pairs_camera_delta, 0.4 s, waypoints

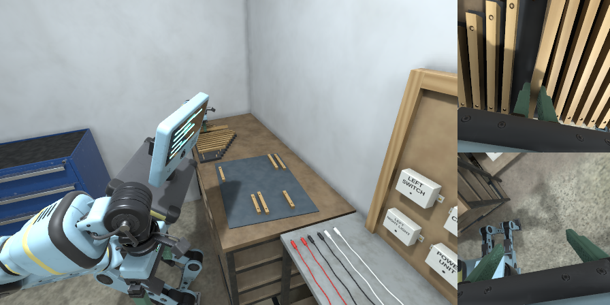R -152 275 502, 9 86 50, -8 51 -86, 110. L -174 -170 1706, 10 87 49, 20 47 -86, 14. Base. Camera 759, -8 -86 -50

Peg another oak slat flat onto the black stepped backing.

R: position x=+0 y=+0 z=+0 | L: position x=-15 y=+2 z=+24 rotation rx=-0.2 ry=-2.5 rz=-1.4 grip=-14 | base forward=+0 left=+0 turn_left=+0.0
